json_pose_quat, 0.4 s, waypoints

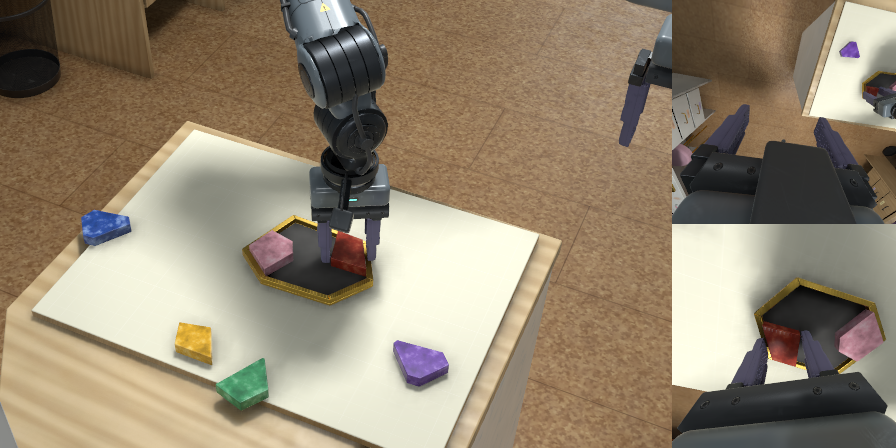R 389 -342 37, 0 0 -100, 50 -87 0, 48. L 389 14 340, 0 0 -100, 0 -100 0, 94. Camera 1213 38 955, -65 -31 -69, -44 90 0
{"right": {"position": [0.389, -0.342, 0.037], "rotation": [0.001, 0.966, 0.258, 0.001], "gripper": 0.048}, "left": {"position": [0.389, 0.014, 0.340], "rotation": [0.000, -1.000, 0.000, 0.000], "gripper": 0.094}}

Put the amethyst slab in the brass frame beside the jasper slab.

{"right": {"position": [0.391, -0.340, 0.053], "rotation": [0.001, 0.969, 0.247, 0.001], "gripper": 0.084}}
